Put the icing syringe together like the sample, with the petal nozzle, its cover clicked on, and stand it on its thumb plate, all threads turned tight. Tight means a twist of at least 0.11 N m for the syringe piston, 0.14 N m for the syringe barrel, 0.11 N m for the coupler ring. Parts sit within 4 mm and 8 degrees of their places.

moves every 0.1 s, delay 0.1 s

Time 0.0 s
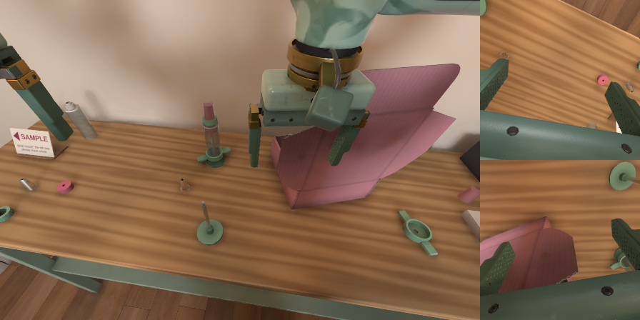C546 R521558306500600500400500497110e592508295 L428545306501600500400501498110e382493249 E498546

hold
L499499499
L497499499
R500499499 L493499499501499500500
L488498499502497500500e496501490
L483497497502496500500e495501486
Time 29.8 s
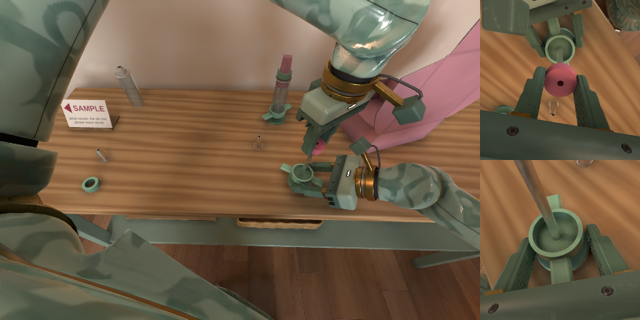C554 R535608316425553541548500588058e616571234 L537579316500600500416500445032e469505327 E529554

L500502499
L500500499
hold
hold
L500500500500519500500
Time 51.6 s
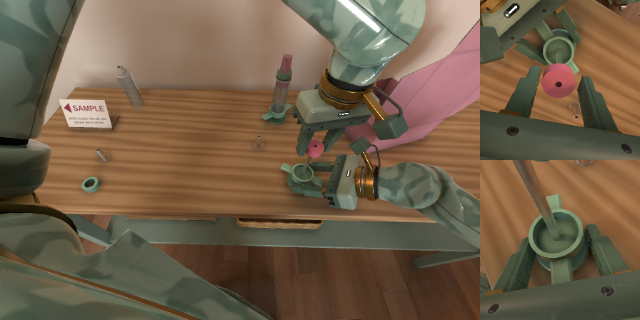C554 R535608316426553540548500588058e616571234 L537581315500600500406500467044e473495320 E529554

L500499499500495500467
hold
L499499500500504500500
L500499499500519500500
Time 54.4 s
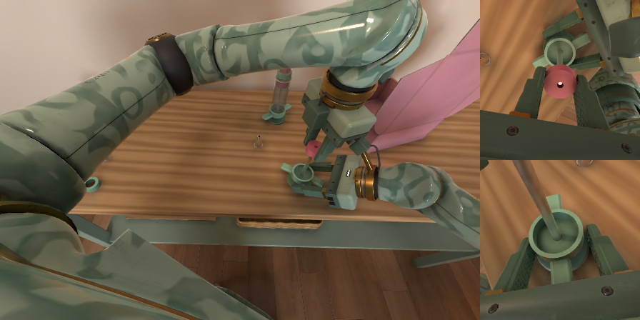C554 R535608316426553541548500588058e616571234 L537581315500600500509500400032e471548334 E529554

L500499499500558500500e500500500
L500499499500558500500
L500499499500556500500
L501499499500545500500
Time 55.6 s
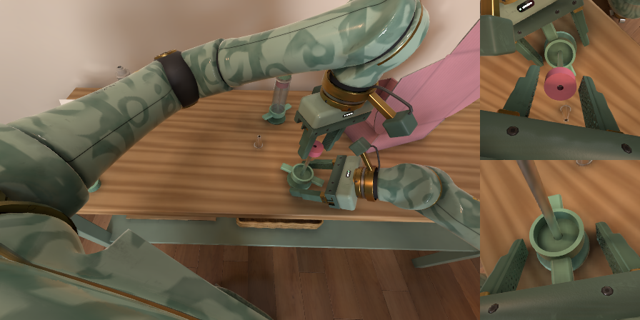C554 R535609316426553541548500588080e616571234 L537581315500600500407500463046e473554333 E529554

R499498500501499501496 L499497500500499500509
R499494500503500505500 L497488501500497500500
R499490500505500509490 L494478503500494500508
R498490500505500510500 L486473509500485500500
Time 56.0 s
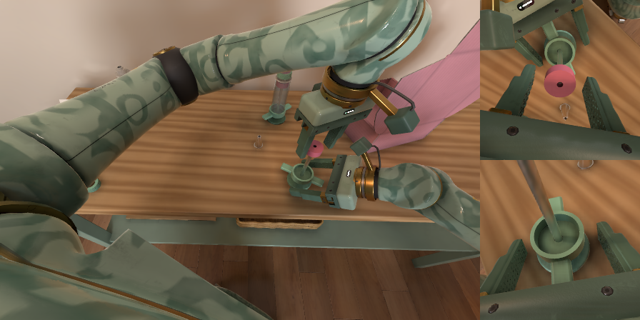C554 R535607316423548542548500588080e616574231 L537578316500600500408500460063e472548334 E529554

R498492500505500509500 L476474517500474500500
L466479525500463500500
R500499500501500502460 L459484530500455500500
R500499500500500501460 L457487531500452500500
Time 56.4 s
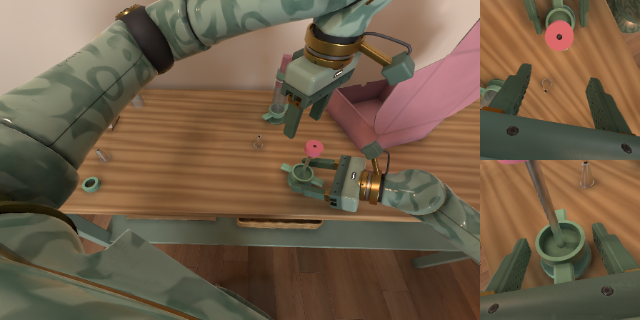C554 R535604317419538544548500588056e614578229 L525568325500600500436500423063e456535338 E529554

R499499499500500500460 L456488531500452500500e452482501
R499500499500500500490 L456489531501452500500
R500500500500500500490 L454491531501451500500
R500499500500500500490 L452495529500451500500
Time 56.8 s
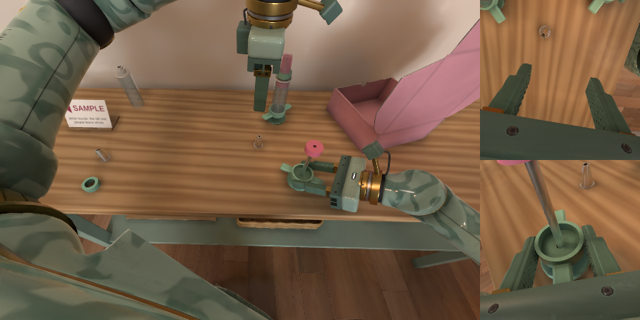C554 R535604317418537544548500588049e614578229 L506563338500600500505500400063e434528337 E529554

L451499528500452500500
L449502528500452501500
L448503528501452501500
L448504527501452501500
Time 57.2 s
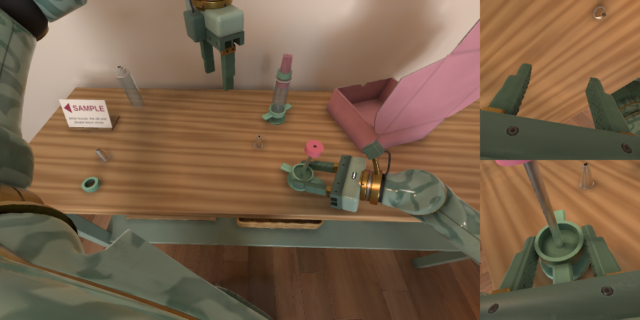C554 R535604317418537544548500588049e615578229 L484563351500600499571499430063e414526331 E529554

L448505527501452500500
L448505528501451500500
L448506528501452501500
L449507528501452501500
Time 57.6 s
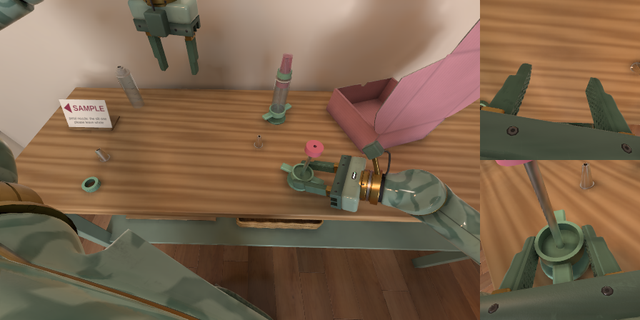C554 R535604317418537544548500588049e615578229 L461565363501600500600499498063e401528324 E529554

L449507529501452501500
L448507529501452501500
L448507529501452501500
L450507528501452501500
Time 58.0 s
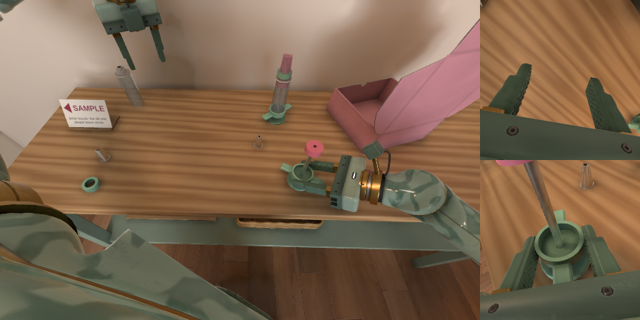C554 R535604317418537544548500588049e615578229 L439569376501600500575500566063e395530320 E529554

L452506527501454501500
L461505522501463501500
L471504516501473501500
R500500499 L485501509501485501500
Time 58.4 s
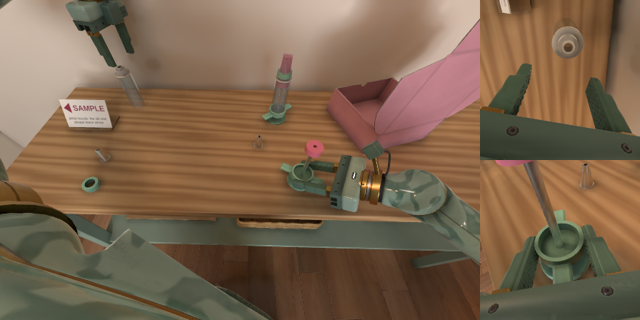C554 R535604317418537544548500588049e615578229 L419572387501600499522500598063e396530320 E529554

L495500503e501496502
L500499500
L501499500500501501500
hold
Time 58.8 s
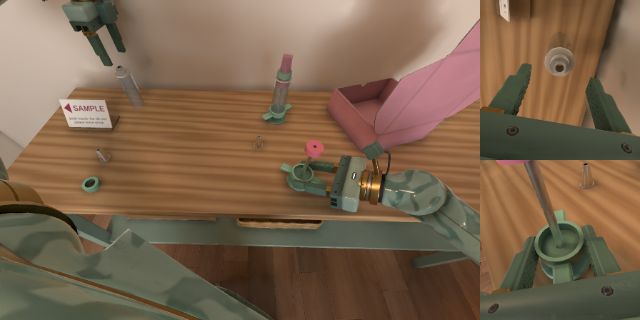C554 R535604317418537544548500588049e615578229 L417572388501600500514500599063e396530321 E529554

hold
L499507499
L498515499
L498523499
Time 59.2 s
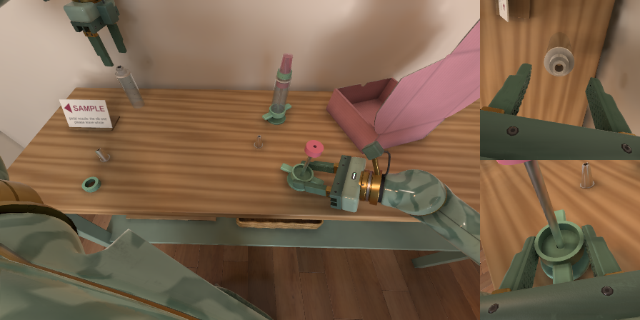C554 R535604317418537544548500588049e615578229 L417574388500600500514500599063e396531320 E529554

L499528499
L499528499
L500524499
L500516499
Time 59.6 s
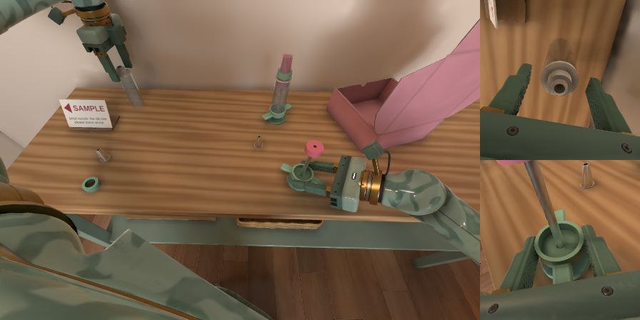C554 R535604317418537544548500588049e615578229 L416586388500600499514501599063e395535320 E529554

L500508499
hold
L500500500
hold
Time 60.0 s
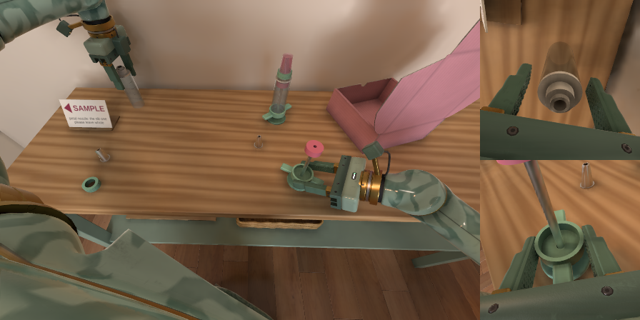C554 R535604317418537544548500588049e615578229 L416590388500600500514500599063e394535320 E529554

hold
L500499499500500500460
L500499499500500500460
L500500499500500500460
L500500500500500500490
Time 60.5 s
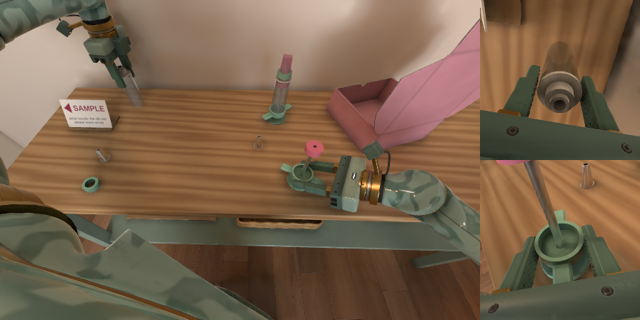C554 R535604317418537544548500588049e615578229 L416590388500600500514500599041e394535320 E529554

L500498499500500500490
L502488498500499500490
L505477496500496500500
L516472489501490500500
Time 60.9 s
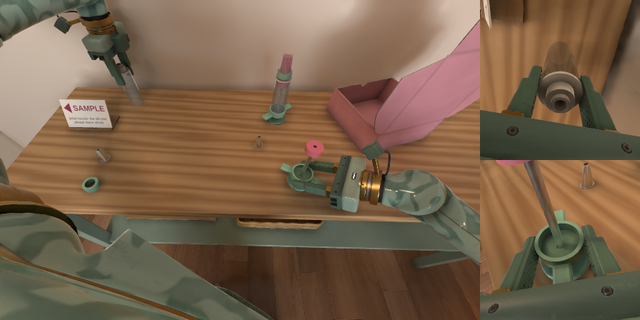C554 R535604317418537544548500588049e615578229 L418585387500600500511500599041e394534319 E529554

L527473481501484500500
L537478474500478500500
L545484469500473499500
Re500500500 L548486466500471499500e502489500
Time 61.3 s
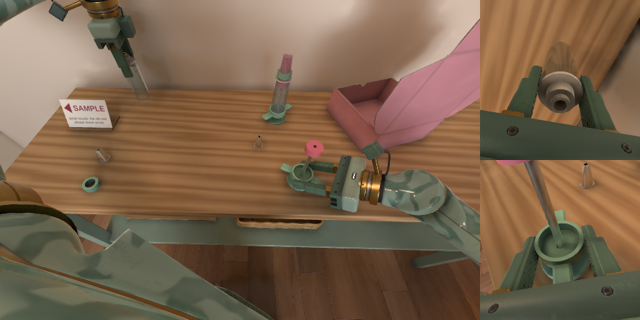C554 R535604317418537544548500588049e615578229 L433575377500600501479499598041e393531318 E529554

L549487465500470499500e507486503
L549487466500470499500
L549487466499471499500
L549487466499471499500
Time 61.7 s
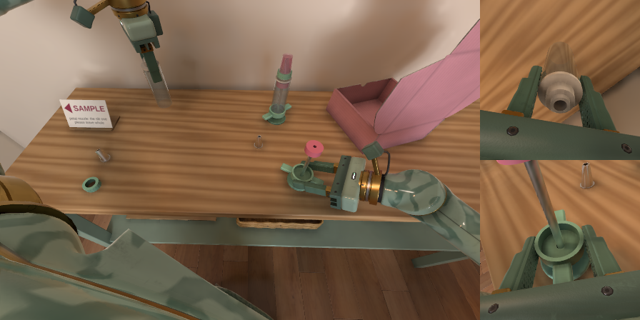C554 R535604317418537544548500588049e615578229 L454570362500600501439499579041e397525320 E529554

L549487466500471499500
L549487466500470499500
L549487465500470499500e529471509
L549487465500471499500e533466506
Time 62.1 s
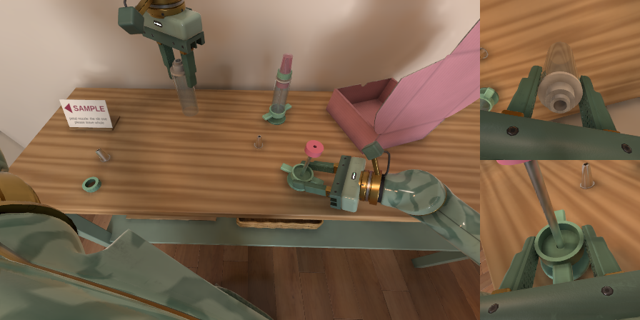C554 R535604317418537544548500588049e614578229 L475564347499600501410499544041e407514325 E529554

L549487466500471499500e536466504
L549487466500470499500
L549487466500470499500
L549487466500470499500
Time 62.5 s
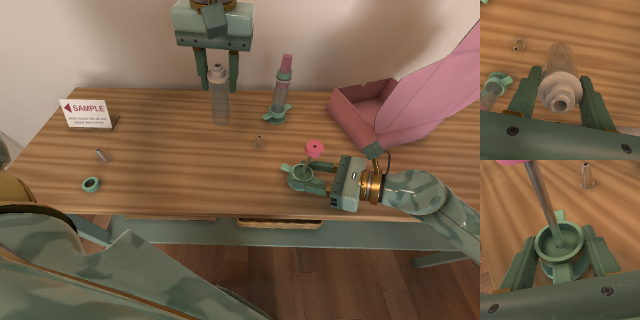C554 R535604317418537544548500588049e615578229 L496558333499600500400499501041e426499325 E529554

L548487466500471498500
L549486466501471498500
L548487466501471499500
L545491469500473499500
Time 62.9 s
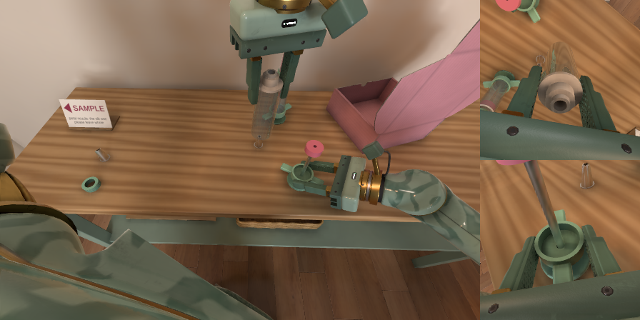C554 R535604317418537544548500588049e614578229 L517553318499600500409499458041e447485318 E529554

L538496473500477498500
L526501482500484498500
L515505490500491499500
L507504495
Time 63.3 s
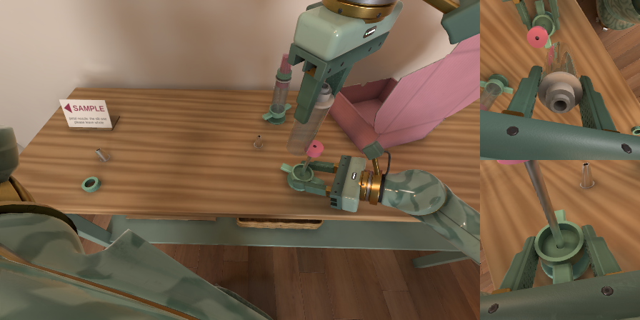C554 R535604317418537544548500588049e614578229 L529553310500600500423500437041e459481312 E529554

hold
hold
hold
L509500507499499500500
L518501514
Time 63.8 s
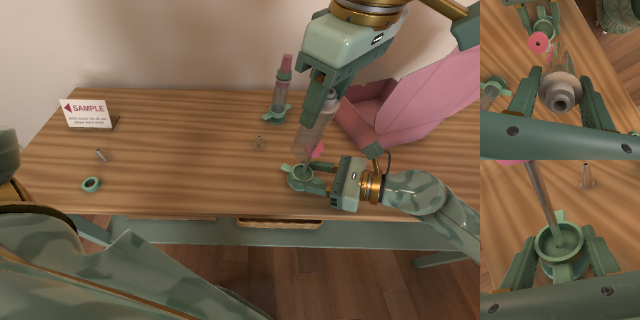C554 R535604317418537544548500588049e615578229 L530553310500600500423500436041e461482312 E529554

L518502513499500499500
L513502509
L506503504500500499500
L502504501
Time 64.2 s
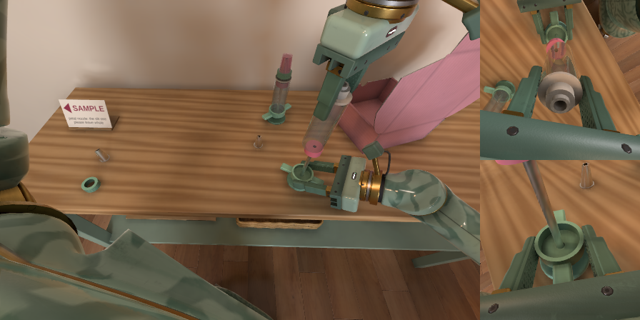C554 R535604317418537544548500588049e615578229 L537554315501600498423499436041e466485314 E529554

L500503500
hold
hold
hold
